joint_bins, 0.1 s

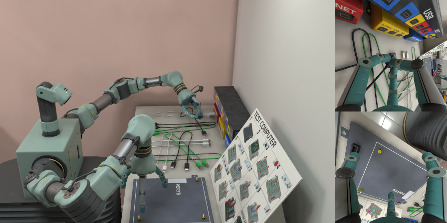R joints 123 53 -89 111 -113 138 100, 388 -270 84, 0 0 -100, 0 100 0, 142, tips 0 -82 147, 71 41 147, -71 41 147. L joints 110 59 -98 68 -67 74 -69, 637 357 69, 50 -63 -60, 38 -46 80, 7, tips 0 5 140, 14 -2 144, -15 -1 144. Torso joints 83. Base. Camera 446 -1233 805, 2 91 -41, 100 -2 0

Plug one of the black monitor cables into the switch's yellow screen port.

127 128 128 128 128 127 129 255 128 128 128 128 128 128 128 128 128 137 131 118 135 114 115 159 11 128 128 128 128 128 128 128 128 128 129 128 128 128
